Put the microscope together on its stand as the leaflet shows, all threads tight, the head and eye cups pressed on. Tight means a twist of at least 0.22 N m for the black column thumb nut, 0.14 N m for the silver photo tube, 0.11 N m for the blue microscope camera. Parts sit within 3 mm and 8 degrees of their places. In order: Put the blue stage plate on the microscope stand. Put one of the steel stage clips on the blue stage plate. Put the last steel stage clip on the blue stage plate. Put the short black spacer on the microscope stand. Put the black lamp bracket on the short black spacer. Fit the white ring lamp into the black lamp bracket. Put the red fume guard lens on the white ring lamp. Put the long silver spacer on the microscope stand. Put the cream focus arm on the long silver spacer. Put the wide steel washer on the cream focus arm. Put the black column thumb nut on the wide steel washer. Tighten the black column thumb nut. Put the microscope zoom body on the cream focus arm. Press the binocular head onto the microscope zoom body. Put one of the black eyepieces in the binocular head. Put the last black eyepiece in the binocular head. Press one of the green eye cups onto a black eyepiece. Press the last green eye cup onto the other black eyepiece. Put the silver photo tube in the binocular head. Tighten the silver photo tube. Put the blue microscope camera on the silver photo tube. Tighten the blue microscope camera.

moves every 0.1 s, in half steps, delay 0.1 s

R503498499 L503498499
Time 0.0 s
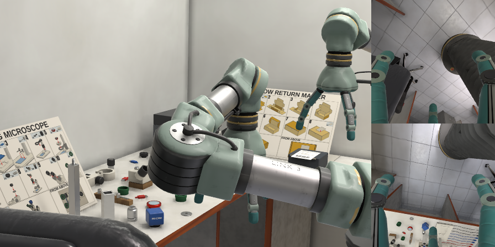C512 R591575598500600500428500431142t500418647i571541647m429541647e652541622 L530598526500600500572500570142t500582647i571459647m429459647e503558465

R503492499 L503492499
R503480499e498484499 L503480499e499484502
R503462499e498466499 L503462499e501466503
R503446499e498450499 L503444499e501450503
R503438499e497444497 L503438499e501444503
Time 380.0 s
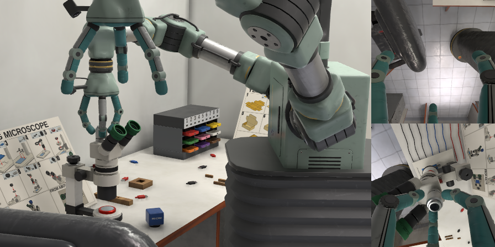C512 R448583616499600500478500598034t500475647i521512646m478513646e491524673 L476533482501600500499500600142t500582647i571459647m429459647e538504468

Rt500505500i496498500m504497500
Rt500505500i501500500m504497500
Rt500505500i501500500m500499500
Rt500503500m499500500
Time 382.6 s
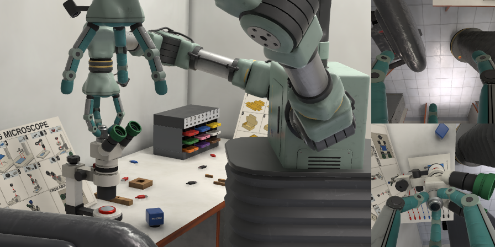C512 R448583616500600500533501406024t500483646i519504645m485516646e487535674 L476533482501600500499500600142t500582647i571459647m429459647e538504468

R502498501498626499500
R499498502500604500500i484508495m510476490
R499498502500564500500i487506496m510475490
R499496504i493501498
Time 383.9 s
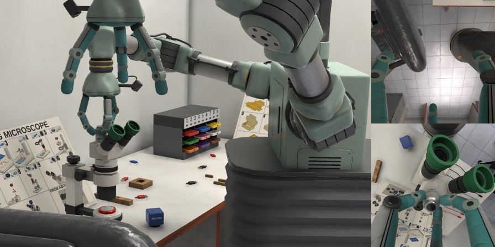C512 R448583616500600500451500413028t500476647i512515644m486518646e486540674 L476533482501600500499500600142t500582647i571459647m429459647e538504468

R510432508500498500500i511502501m490500500
R521408517500492500500t500488500i518505502m484503501
R542408536500488500500t500485500i520507502m483505501
R563424559500484500500i515505502m486504501
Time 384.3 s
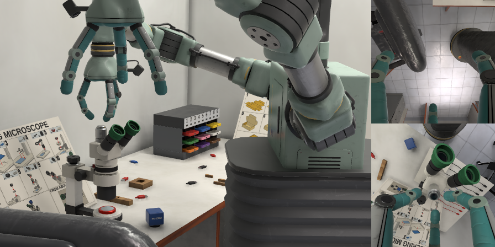C512 R450571618500600500453500412050t500466647i525518645m473519646e488533674 L475533482501600500499500600142t500582647i571459647m429459647e538504468

R578468576500482500500i509503501
R580518581500480500500
R574562574501480498500e532560588
R563590564501480498500m499500500
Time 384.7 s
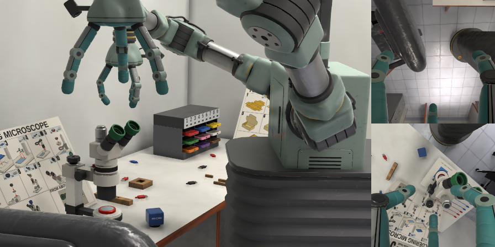C512 R463567630499600500463500407071t500456647i537522647m463522647e496528687 L476533482501600500499500600142t500582647i571459647m429459647e538504468

R552604553501482498500
R547612544500482500500
R544618537501482498500
R541622531501480498500
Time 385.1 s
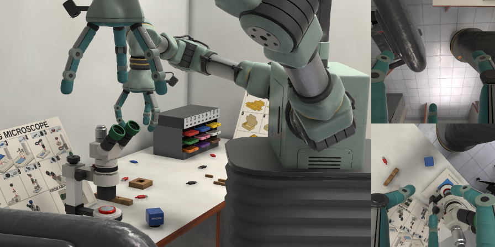C512 R472586640499600500474500403072t500456647i537522647m462522647e501542700 L475533482501600500499500600142t500582647i571459647m429459647e538504468

R537624527500482500500
R532624523498486499500
R525624518
R519624516
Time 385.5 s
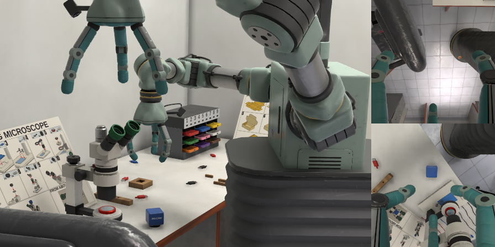C512 R478609644500600500484500401072t500456647i537522647m462522647e506557707 L476533482501600500499500600142t500582647i571459647m429459647e538504468

R516616515
R513600510
R509578506
R507562503
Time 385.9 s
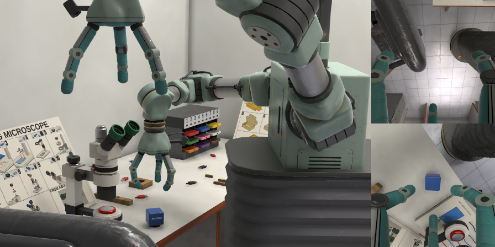C512 R480629646500600500485500401072t500456647i537522647m462522647e510569710 L476533482501600500499500600142t500582647i571459647m429459647e538504468

R506542502
hold
hold
hold
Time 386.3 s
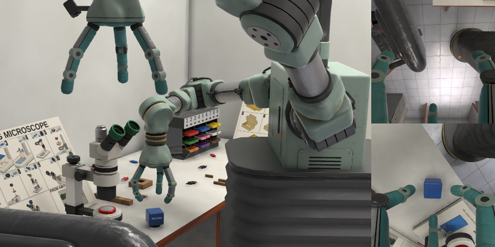C512 R481636647500600500485500401072t500456647i537522647m462522647e511574710 L476533482501600500499500600142t500582647i571459647m429459647e538504468

hold
hold
R500498500
hold
hold
R500498500
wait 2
R502498501
R502512501502502501500
R502538501502506501500
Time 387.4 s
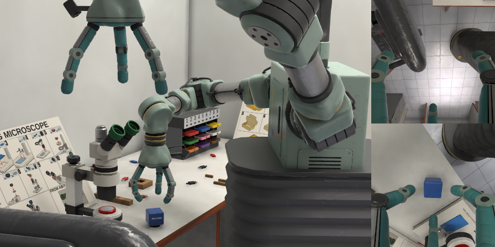C512 R480637647500600500485500401072t500456647i537522647m462522647e511574710 L476533482501600500499500600142t500582647i571459647m429459647e538504468

R502558501500508500500
R502562501
R501552503499504502500t500505500i496497500m504497500
R502542501
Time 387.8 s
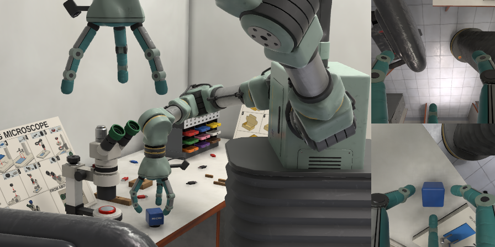C512 R480646647500600500481500402072t500456647i537522647m462522647e512579709 L476533482501600500499500600142t500582647i571459647m429459647e538504468

R502528501t500505500i496497500m504497500
R502514501500500500500t500501500i498499500m502499500
Rt500506499i492496498m508496498
Rt500504500i497498500m503498500
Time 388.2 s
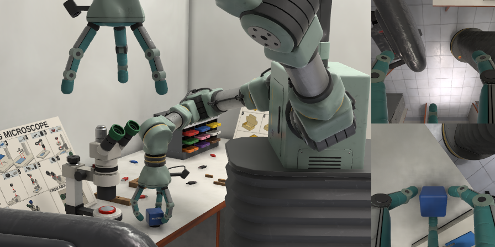C512 R480651647500600500480500402062t500461647i533519647m466519647e513583709 L476533482501600500499500600142t500582647i571459647m429459647e538504468

R502496501t500505500i496498500m504498500
Rt500504501i501500501m503498501
Rt500505500m504498500
Rt500505500m504497500
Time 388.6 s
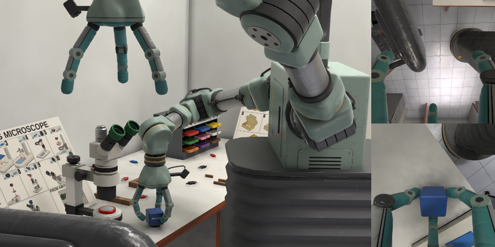C512 R480651647500600500480500402051t500467647i530518647m471516647e513583709 L476533482501600500499500600142t500582647i571459647m429459647e538504468

Rt500504498i494497498m505497498
Rt500510496i485491495m512493495
Rt500516494i477486491m519489491
Rt500516494i478486490m519490491
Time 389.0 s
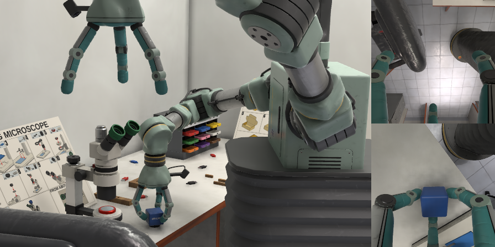C512 R480651647500600500480500402045t500470646i528517646m476513645e513583709 L476533482501600500499500600142t500582647i571459647m429459647e538504468

R500494500t500516494
R500488500e493488497
R500480500
R502474501m518492492
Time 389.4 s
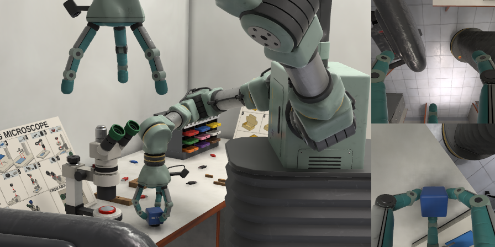C512 R480650647500600500480500402043t500470646i528517646m476513645e512582709 L476533482501600500499500600142t500582647i571459647m429459647e538504468

R504476501
R502482501
R502490501
Ri480485490
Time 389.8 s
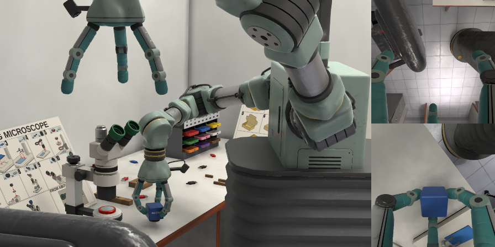C512 R480647647500600500480500402043t500470646i528517646m476513645e512580709 L476533482501600500499500600142t500582647i571459647m429459647e538504468

hold
hold
R502472501499492502500
R500444500499484502500
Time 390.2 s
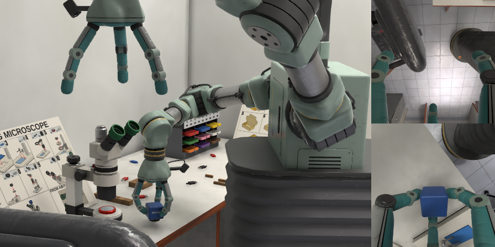C512 R480647647500600500480500402043t500470646i528517646m477513645e512580709 L476533482501600500499500600142t500582647i571459647m429459647e538504468

R499410497499472504500
R496392494500464504500
R495378491500458506500
R495372490500456506500
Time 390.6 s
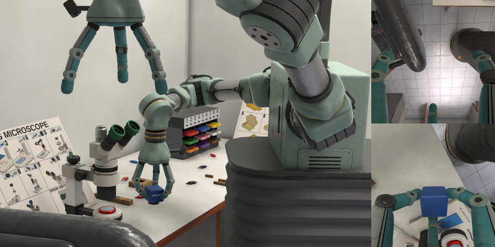C512 R479631646497600500498499400043t500470646i528517646m477513645e511572710 L476533482501600500499500600142t500582647i571459647m429459647e538504468

R494370489500454506500
R492372486500454506500
R487372484502454507500
R481372484502454507500
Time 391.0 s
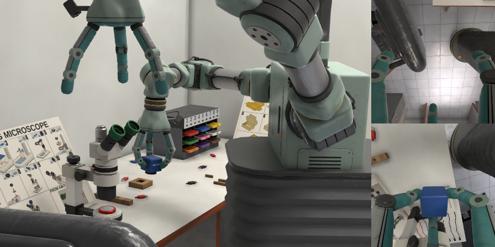C512 R478609644493600498526500403043t500470646i528516646m477513645e509558710 L476533482501600500499500600142t500582647i571459647m429459647e538504468

R478372480502454507500
R476374478502454507500
R475374475503454508500
R474374473503456508500i480484490m517492493
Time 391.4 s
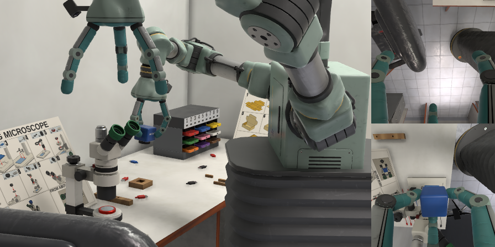C512 R473586640490599497553503415043t500470646i528516646m477513645e506544706 L476533482501600500499500600142t500582647i571459647m429459647e538504468

R472376467505456509500
R468382462505456509500
R461390457505454509500
R453404451505454509500
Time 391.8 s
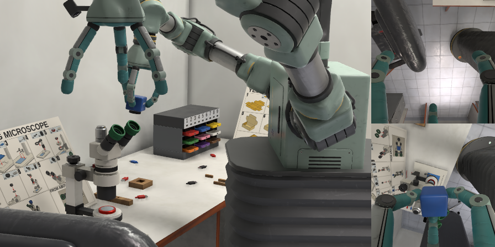C512 R467565634486599496574508433043t500470646i528516646m477513645e504529699 L476533482501600500499500600142t500582647i571459647m429459647e538504468

R439432442505454510500
R431468434505456510500
R435512440505460509500
R449544454505466509500
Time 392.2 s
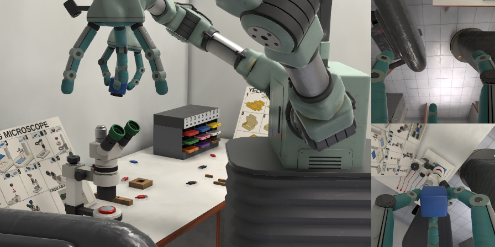C512 R456554623482598495589514456043t500470646i529516646m478513645e500518686 L476533482501600500499500600142t500582647i571459647m429459647e538504468

R470556471504472506500
R485550483502480505500
R496530494500488504500
hold
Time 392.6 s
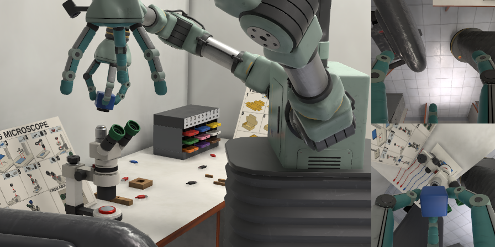C512 R450564617480598494594518472043t500470646i529516646m478513645e495523681 L475533482501600500499500600142t500582647i571459647m429459647e538504468

R504500501
Rm515491493
hold
hold
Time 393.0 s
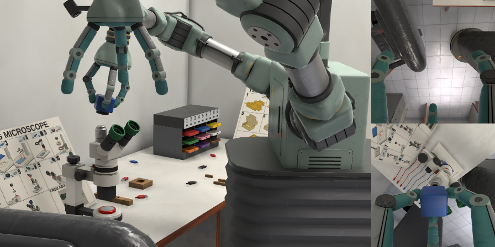C512 R450565617479598494594519473043t500470646i528516646m477513645e495524681 L476533482501600500499500600142t500582647i571459647m429459647e538504468

hold
R503498503
R505498504
hold
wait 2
